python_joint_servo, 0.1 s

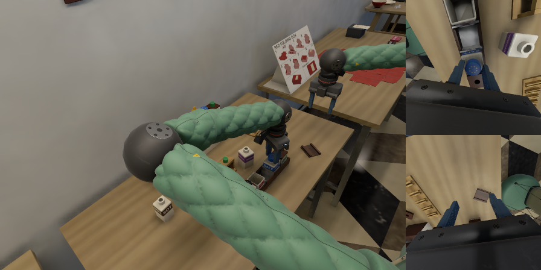R joints 107 68 -101 121 -83 90 -48, 644 -360 182, 0 0 -100, -98 -18 0, 70. L joints 109 22 -112 114 101 -70 161, 634 -59 103, 0 0 -100, 96 -27 0, 40. Torso joints 534. Camera 216 522 807, 64 -42 -64, -60 -79 -9
right.servo_j([1.863, 1.184, -1.771, 2.108, -1.449, 1.572, -0.836])
right.gripper.move(0.070)
left.servo_j([1.902, 0.381, -1.955, 1.987, 1.755, -1.219, 2.816])
left.gripper.move(0.040)
torso.move(0.534)

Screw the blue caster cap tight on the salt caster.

left.servo_j([1.904, 0.379, -1.957, 1.990, 1.748, -1.218, 2.821])
left.gripper.move(0.031)
